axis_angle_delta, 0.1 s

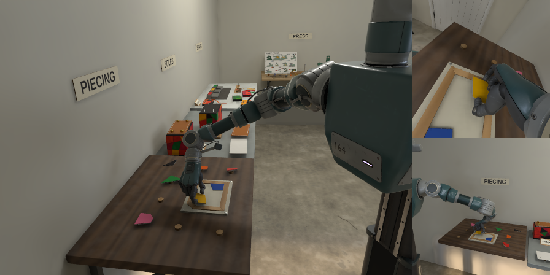R 327 -455 844, -16 10 -98, 53 85 1, 31, tips 16 15 108, 16 78 109, 7 44 67, -10 41 60, -22 40 54. Base. Camera 503 441 1446, -21 -91 -36, -97 24 -4

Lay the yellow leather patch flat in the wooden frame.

position: -0.4 -0.3 -0.6; rotation: 0.02 0.01 1.00 4.0; gripper: 1.6; thumb: 0.0 0.3 0.0; index: 0.0 -0.2 -0.1; middle: 0.0 0.0 0.0; ring: 0.0 0.0 0.0; little: 0.0 0.0 0.0
base: 0.0 0.0 0.0
